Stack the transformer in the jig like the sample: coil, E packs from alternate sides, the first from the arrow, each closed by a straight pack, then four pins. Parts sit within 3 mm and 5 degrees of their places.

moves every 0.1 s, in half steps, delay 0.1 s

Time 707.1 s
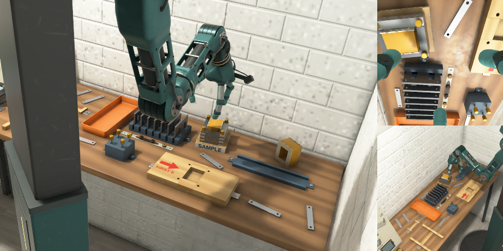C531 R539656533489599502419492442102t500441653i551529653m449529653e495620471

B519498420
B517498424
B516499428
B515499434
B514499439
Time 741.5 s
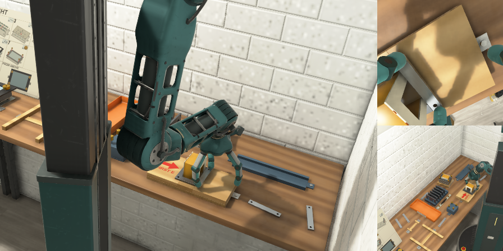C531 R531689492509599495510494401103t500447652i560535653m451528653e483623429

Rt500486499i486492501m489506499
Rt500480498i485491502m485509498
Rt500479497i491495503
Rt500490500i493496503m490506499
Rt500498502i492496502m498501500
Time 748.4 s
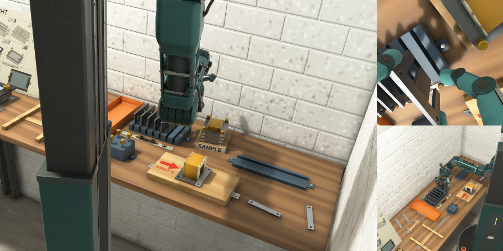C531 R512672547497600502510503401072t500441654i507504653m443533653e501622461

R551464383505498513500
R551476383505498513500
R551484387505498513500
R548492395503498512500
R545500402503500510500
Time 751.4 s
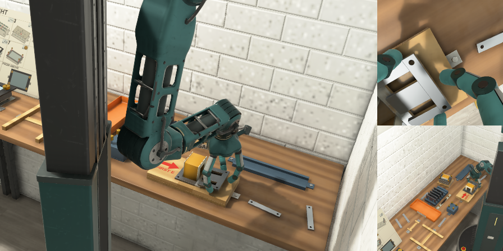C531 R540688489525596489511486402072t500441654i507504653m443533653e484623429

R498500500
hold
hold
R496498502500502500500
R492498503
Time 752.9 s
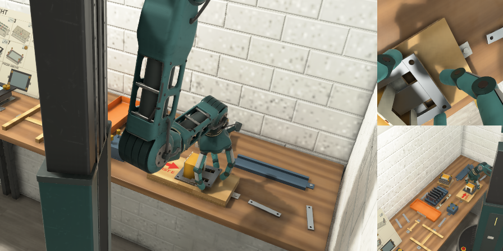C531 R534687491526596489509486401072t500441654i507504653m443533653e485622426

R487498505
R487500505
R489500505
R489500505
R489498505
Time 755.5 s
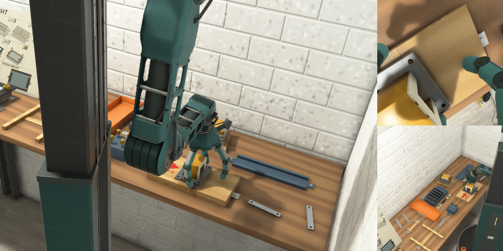C531 R528688494526596489509486401108t500426652i536521657m438536653e487622424

R508482497502504502500t500510500i518510495m506496500
R521470492502510504500t500501500i519511496m499501500
R544470487503520508500
R564478481505526511500
R581486475507532511500t500498500i502501500
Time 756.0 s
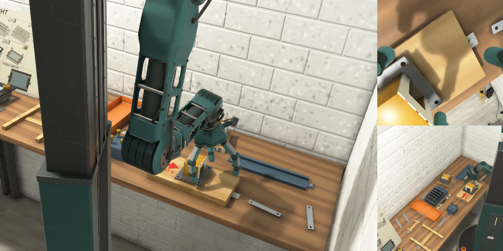C531 R536682491519598489497489401121t500432653i559534652m440534653e485623428

R594490470509538511500
R609498464511544513500
R617504461513548513500
R611512462513546513500
R594518468513540510500
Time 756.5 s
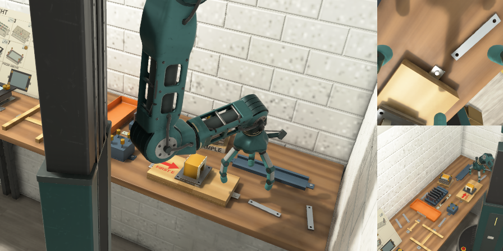C531 R560682484504600494464496407122t500431653i560535652m440535653e494625442

R565524477509528505500
R538524486506518503500
R517516494
hold
hold
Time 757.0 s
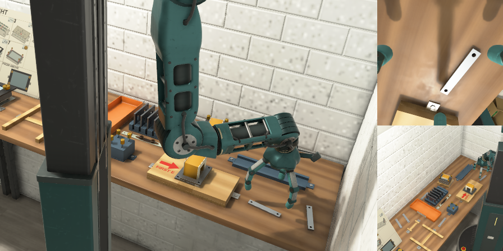C531 R572687480499600500448500415122t500431653i560535652m440535653e501625444

hold
R496518498500502498500
R492536495
R492544495498502498500
R498540498
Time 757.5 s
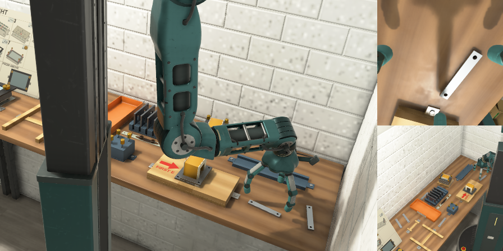C531 R571693479500600500447500415122t500431653i560535652m440535653e500625444

R500524500
hold
R500500502
hold
Ri492495500m508496500
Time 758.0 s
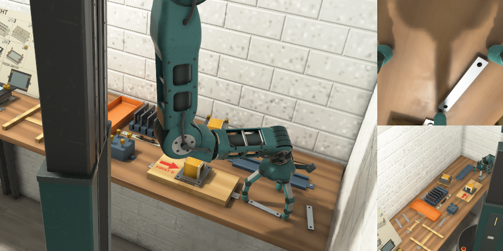C531 R571696479501600499447500415122t500431653i560535652m440535653e500625444

Ri485491501m514492501
Ri486492501m514492501
Ri488493500m512493500
Ri486492499m515492499
Ri485492499m515492499
hold
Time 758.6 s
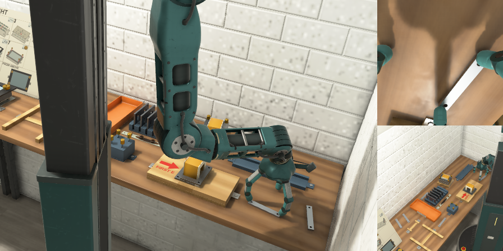C531 R571695479501600499447500415105t500430653i549528653m451528653e500625444

hold
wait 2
R496482502500496500500
R487462505500488500500
R466446512500474500500
R443442520500462500500
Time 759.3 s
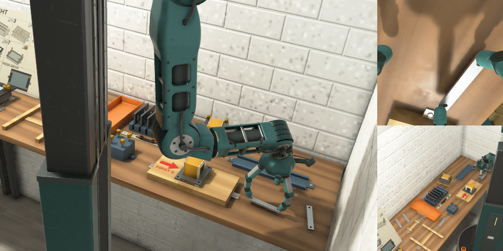C531 R567687481501600499458500409105t500430653i549528653m451528653e498625443

R420440529500448500500
R403442536500436500500
R393448538502430502500
R391454540502428502500
R393462542500428502500
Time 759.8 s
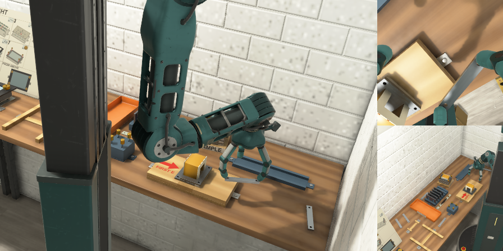C531 R544674489501600500509500400105t500430653i549528653m451528653e488624438

R393468542500428502500
R395476541500430502500
R397484539500434502500
R399496539500434502500
R403506538500436504500
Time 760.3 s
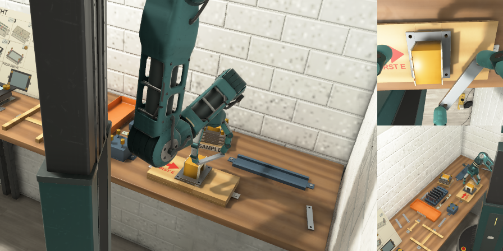C531 R516669499502600500565499424105t500430653i549528653m451528653e489624433

R416518533500444504500
R430528528500454502500
R447542522500464502500
R466550514502474502500
R487550505502484502500
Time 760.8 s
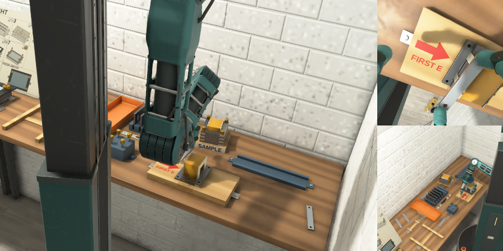C531 R500677506501600500589500455105t500430653i549528653m451528653e494624436

R502542498500492500500
R506526497
hold
R500500500
hold
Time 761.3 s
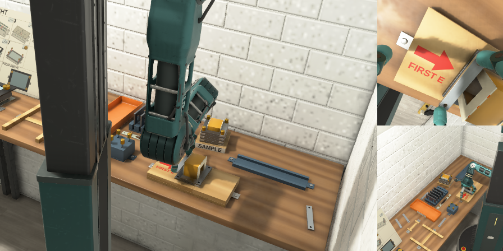C531 R500683505501600500591500458105t500430653i549528653m451528653e494624436

hold
hold
R506502499503500508500
R512506499506500515500
R514512500506500515500
R508516499505500509500
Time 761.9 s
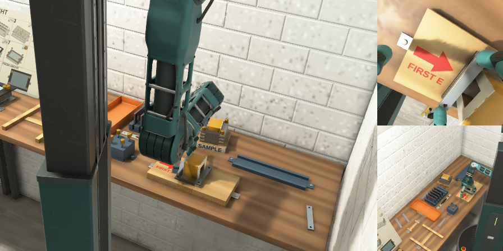C531 R502685505493600503591508458105t500430653i549528653m451528653e493624437

R506514499
R504510496
hold
hold
hold
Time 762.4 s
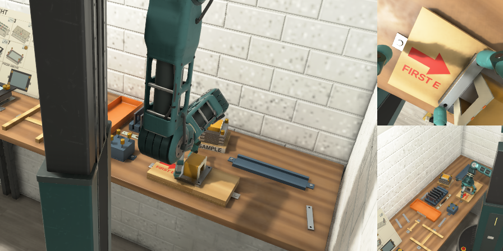C531 R503687505491600505590510458105t500430653i549528653m451528653e493624437

Ri511506499m489506499
Ri515509498m485509498
hold
Ri509505499m491505499
Ri502501500m498501500
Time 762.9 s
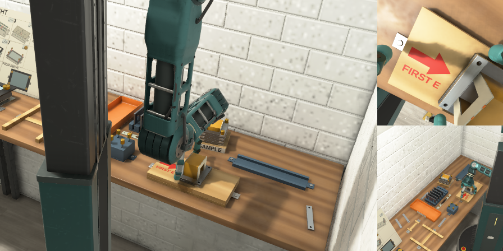C531 R503687505491600505590510458128t500430653i564537652m436537652e493624437

Ri499499501m501499501
R500500500500500502500
hold
hold
R517500492497500492500
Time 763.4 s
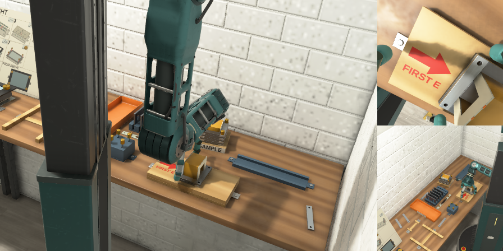C531 R503687505490599505590511458125t500430653i562536653m438536653e493624437

R536502484492500483500
R549502477490500479500
R553502474490500479500
R549506475492500483500
R540508480
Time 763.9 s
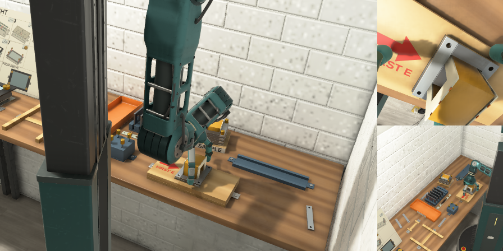C531 R515688499506600497591493458125t500430653i562536653m438536653e493624437

R534508484498498496500
R530508485
R523504489
R515502494
hold
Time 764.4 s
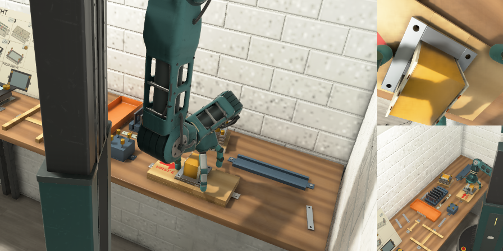C531 R522689496508600497591491459126t500430652i562536653m438536653e493625438

R502500500
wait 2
R502500498
hold
R502500498
hold
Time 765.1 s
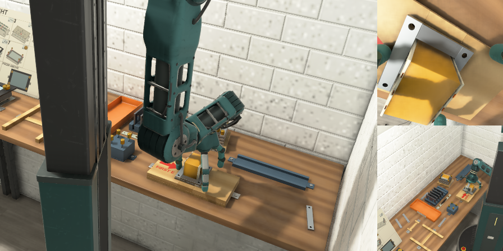C531 R522689496508600497591491459126t500429652i562536653m438536653e493625439

hold
R504502498
R506502497
hold
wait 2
R496498502
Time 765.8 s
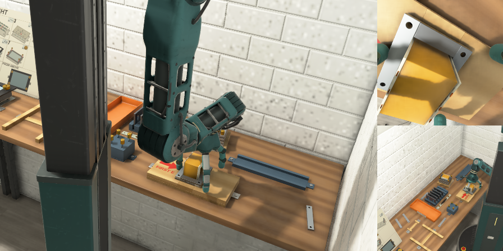C531 R523689496508600497591491459127t500427652i562536653m438536653e493625439

R489492505
R489476505
R493458505
R492442517500500502500
R484438534501500506500
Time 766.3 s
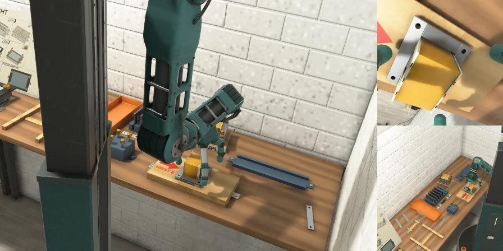C531 R520679498507600497591492459125t500430653i562536653m438536653e493625439

R478448550503500508500
R473460561503500508500
R468472573505502511500
R463478580505502513500
R458482592506500515500
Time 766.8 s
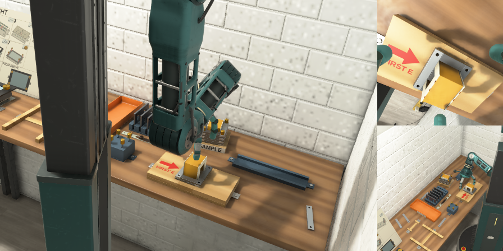C531 R513671514500600500591500458125t500430653i562536653m438536653e499624449

R452486601506500515500
R450492609508500515500
R447496615508500515500
R447502617508500517500
R447506615508500517500
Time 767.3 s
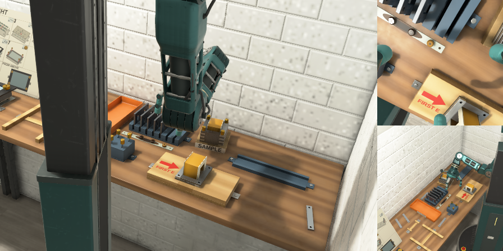C531 R499669543486599505590515459125t500430653i562536653m438536653e504620469

R452514607510500515500
R457518596509502513500
R468524571507502511500
R481524544505500507500
R492518519
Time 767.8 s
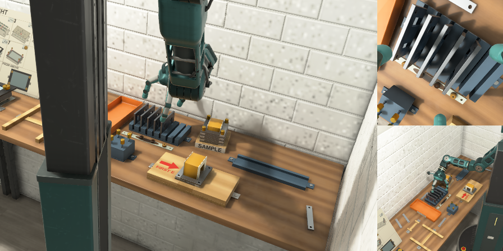C531 R488675565476596510588526460125t500430653i562536653m438536653e505611488

hold
hold
hold
hold
Rt500498501
Rt500490498
